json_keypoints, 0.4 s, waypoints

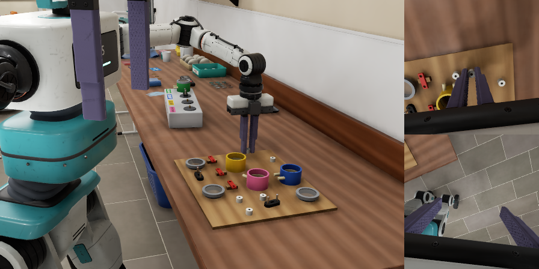R 357 -362 391, 0 0 -100, 0 -100 0, 128. L 441 350 40, 0 0 -100, 88 48 0, 14. Base. Camera 575 -839 531, -21 91 -35, 97 23 1
{"right": {"points": [356.9, -362.0, 511.4, 356.8, -287.9, 391.5, 356.8, -435.9, 391.4]}, "left": {"points": [441.1, 350.2, 159.6, 456.5, 358.6, 39.7, 426.3, 342.1, 39.6]}, "base": [0.0, 0.0, 0.000]}

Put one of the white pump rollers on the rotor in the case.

{"right": {"points": [356.7, -361.9, 511.5, 356.7, -287.9, 391.6, 356.7, -435.9, 391.5]}, "left": {"points": [407.0, 399.0, 214.3, 415.8, 403.7, 94.3, 397.9, 394.3, 94.3]}, "base": [-0.3, 0.0, 0.000]}
